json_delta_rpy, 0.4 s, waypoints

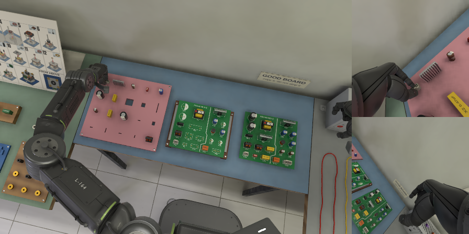R 440 -199 356, 0 0 -100, 97 26 0, 29, tips 13 10 104, 12 68 105, 6 37 63, -8 34 56, -18 32 50. L 567 521 28, 0 0 -100, -100 0 0, 1, tips 13 -28 105, 13 -47 106, 5 -36 60, -8 -34 53, -18 -33 48. Base. Camera 152 145 1009, 31 7 -95, 22 -98 0

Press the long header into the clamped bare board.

{"right": {"position": {"x": -0.6, "y": 0.1, "z": 0.3}, "thumb": {"thumb_x": 0.0, "thumb_y": 0.1, "thumb_z": 0.0}, "index": {"index_x": 0.0, "index_y": 0.3, "index_z": 0.0}, "middle": {"middle_x": 0.0, "middle_y": 0.0, "middle_z": -0.3}, "ring": {"ring_x": -0.1, "ring_y": 0.5, "ring_z": -0.5}, "little": {"little_x": 0.2, "little_y": 0.0, "little_z": 0.1}}, "left": {"position": {"x": -0.9, "y": -0.4, "z": 21.9}, "grip": 0.00, "thumb": {"thumb_x": 1.1, "thumb_y": -11.8, "thumb_z": -4.5}, "index": {"index_x": 1.9, "index_y": 11.2, "index_z": -5.5}, "middle": {"middle_x": 0.0, "middle_y": 0.0, "middle_z": -3.0}, "ring": {"ring_x": 0.0, "ring_y": 0.0, "ring_z": -2.0}, "little": {"little_x": 1.0, "little_y": -1.0, "little_z": -2.0}}}
